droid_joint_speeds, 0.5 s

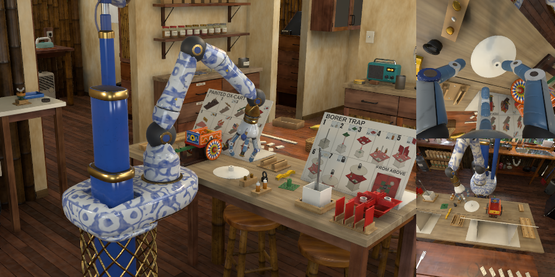R joints 18 17 -6 118 19 53 -127, 416 -92 103, 0 25 -97, -1 97 25, 71, tips 0 -49 147, 36 21 147, -35 20 147. Torso joints 492. Base. Camera -1076 -1417 751, 67 69 -28, 72 -70 1

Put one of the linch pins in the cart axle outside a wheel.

[0.22, 0.15, -0.19, -0.08, 0.03, 0.02, -0.43, 0.76, 0.000, 0.040, 0.000, -0.023, -0.012, 0.000, 0.020, -0.011, 0.000, 0.000, 0.000, 0.000, 0.000]
